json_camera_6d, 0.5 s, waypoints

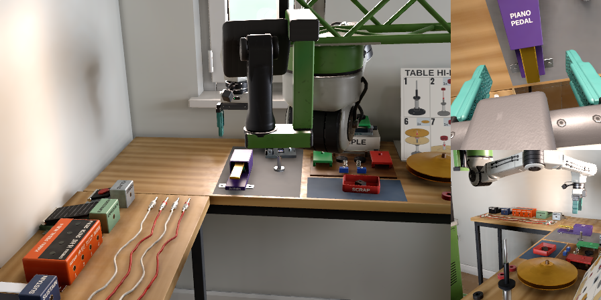R 39 -54 1540, 3 94 35, 99 3 -16, 94. Base. Camera 633, -4 -94 -35
{"arm": {"position": [0.039, -0.054, 1.540], "rotation": [0.156, -0.354, 0.922, 0.987, 0.025, -0.158], "gripper": 0.094}, "base": [0.000, 0.000, 0.000]}

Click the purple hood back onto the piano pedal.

{"done": true}
